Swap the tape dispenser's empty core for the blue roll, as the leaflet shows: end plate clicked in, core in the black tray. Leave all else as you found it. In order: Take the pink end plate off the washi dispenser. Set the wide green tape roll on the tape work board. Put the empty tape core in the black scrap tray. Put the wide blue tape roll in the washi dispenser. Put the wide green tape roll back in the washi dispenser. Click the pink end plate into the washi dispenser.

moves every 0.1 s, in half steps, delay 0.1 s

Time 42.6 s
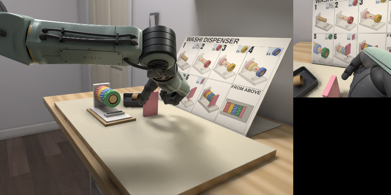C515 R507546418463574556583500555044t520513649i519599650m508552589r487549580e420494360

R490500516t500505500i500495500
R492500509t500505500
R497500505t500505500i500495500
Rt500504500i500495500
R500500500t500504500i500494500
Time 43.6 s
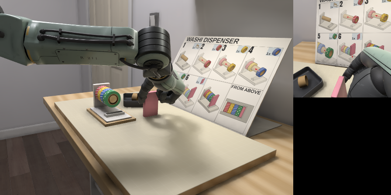C515 R506546420463574556583500555030t520521649i520587650m508552589r487549580e419494360

R495482497t502523495i503479495
R486468494m500500496r500500496
R458464479497502503500t502523495i503479495m500500496r500500497
R429470465496502507500t502522496m500500496r500500497
R410480458497502509500i503478495m500500496r500501497
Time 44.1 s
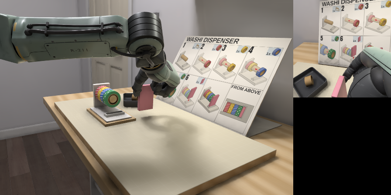C515 R499539417463575555584502554027t520523648i520586650m508553583r487549574e414496359

R408490457495500510500
R427500474496500507500m500500496r500501497
R454506493
R477506501m500501497r500501497
R494504500499498502500
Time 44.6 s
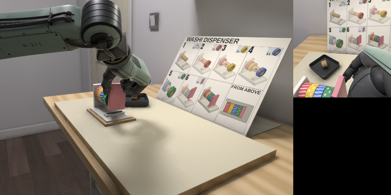C515 R480538410460574553585508553028t520523649i520586650m508553577r487550569e394498357

R500500500
hold
R498500501
R497504505500498500500
R497508509499498498500
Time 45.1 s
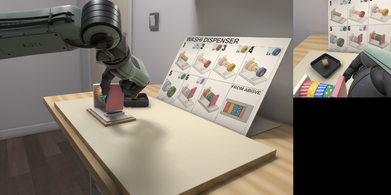C515 R480538410458574552584509554028t520523649i520586650m508554576r487551568e394498358

R497508509
R495508506
R497508503
R498508501502500499500
R502504499
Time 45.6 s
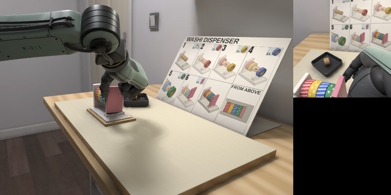C515 R479541412459575552584508554028t520523649i520586650m508554576r487551568e393498357

R502502501503500497500
R500502500504500493500
R494506495505500490500
R493512496505500490500
R495516497
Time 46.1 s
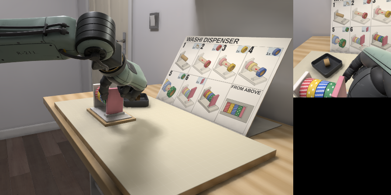C515 R479542411464575555584500554028t520523649i520586650m508554576r487551568e390498357

R498518499501500498500
R498522499
R498522501
hold
hold
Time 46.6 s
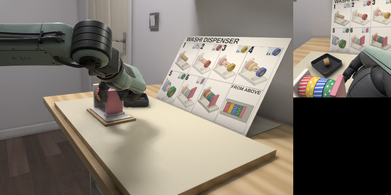C515 R479544411465575556584498555028t524523649i521585650m508554576r487551568e390498357

R499508502
R496500501t498517497i501484496r500501500
Rt500506499i501494499r500501500
R498502501t501500500i501500500r500499500
Rt501499500r500499500
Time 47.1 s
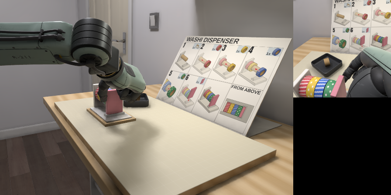C515 R479543411465575556584499555030t523522649i521587650m508554576r487551568e390498357

Rt501499500i499500500
Rt501499500i499500500
Rt501497500i500502500
Rt499495500i500507500m500499504r500499503
Rt497496500i499507500m500499508r500499506
Rt497499500i499504500m500498509r500499506
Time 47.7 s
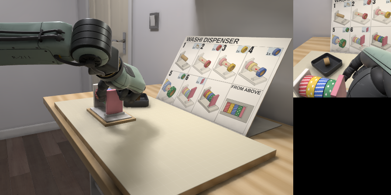C515 R478544411464575556584499554037t523517649i521593650m508553579r487550570e390498357

R502498499t497500500m500500507r500499507
R506488492t499497500i500504500m500501505r500499506
R512476478t499493500i500507500
R517462459t500490500i500510500m500500502r500500502
R521448446
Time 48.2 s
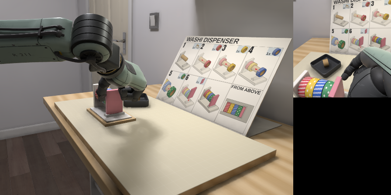C515 R480540408465575556584499554046t520512649i520600650m508553589r487548579e391498358

R526436448t500496500
R528432462
R525442480
R517460493
R508480500
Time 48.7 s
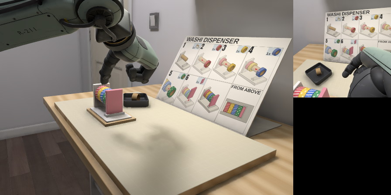C515 R487524398465575556584499554054t520506649i520606650m508552589r487549579e400497357

R502494501
hold
hold
hold
hold
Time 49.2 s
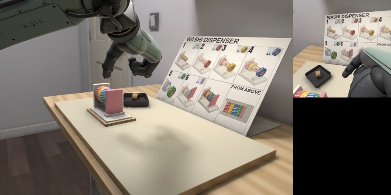C515 R487522398464575556584499554054t520506649i520606650m508552589r487549579e400497357

hold
hold
hold
hold
hold
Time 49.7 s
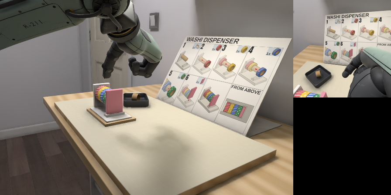C515 R487522398464575556584499555054t520506649i520606650m508552589r487549579e400497357

done
